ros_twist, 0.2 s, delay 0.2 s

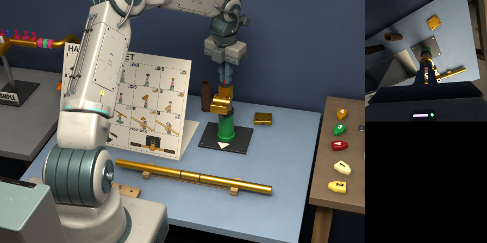R 654 -135 1008, 0 0 -100, -33 -95 0, 8. Base. Camera -552 -461 1860, 73 28 -63, 31 -95 -6

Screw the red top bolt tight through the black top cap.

twist: {linear: {x: 0.001, y: -0.004, z: -0.004}, angular: {x: 0.00, y: 0.00, z: 0.00}}
gripper: {position: 0.020}
cmd_vel: {linear: {x: 0.000, y: 0.000}, angular: {z: 0.00}}
